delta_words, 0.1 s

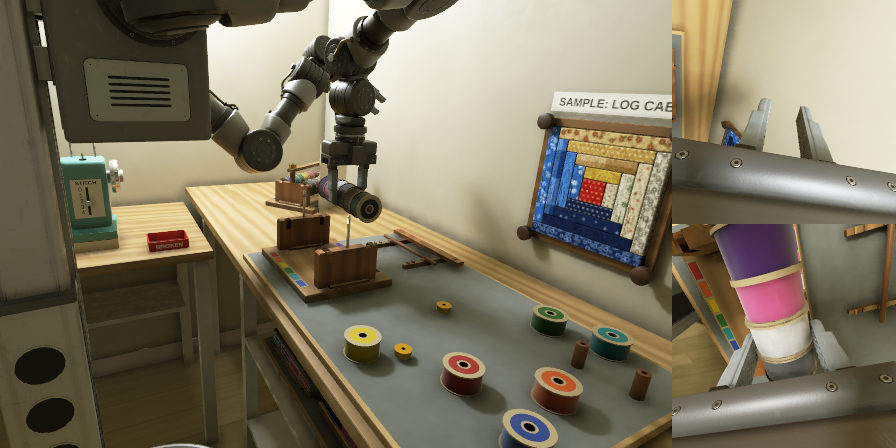R 34 222 888, 0 100 0, 90 0 44, 57. L 118 35 1203, 78 57 24, 43 -78 45, 30. Base. Camera 1206, 1 31 95, 100 -4 0

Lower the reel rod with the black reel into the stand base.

R left 9 down 30 away 2 ccw 1 close 10 L left 21 down 17 away 48 tipnear 4 ccw 2 tipleft 6 B500500500
